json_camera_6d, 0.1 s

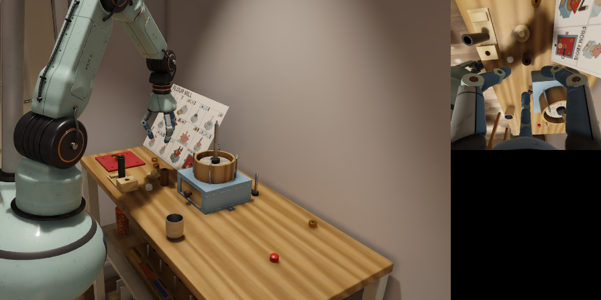R -214 -49 1369, -4 93 36, 100 4 1, 58, tips 0 -37 147, 32 19 146, -32 18 147. Base. Camera 641, 5 -93 -36
{"arm": {"position": [-0.214, -0.049, 1.369], "rotation": [0.009, -0.356, 0.935, 0.999, 0.043, 0.006], "gripper": 0.058, "thumb": [0.000, -0.037, 0.147], "index": [0.032, 0.019, 0.146], "middle": [-0.032, 0.018, 0.147]}, "base": [0.000, 0.000, 0.000]}

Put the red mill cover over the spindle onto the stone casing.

{"arm": {"position": [-0.262, -0.053, 1.412], "rotation": [0.235, -0.341, 0.910, 0.971, 0.129, -0.202], "gripper": 0.058, "thumb": [0.000, -0.037, 0.147], "index": [0.032, 0.019, 0.146], "middle": [-0.032, 0.018, 0.147]}, "base": [0.000, 0.000, 0.000]}
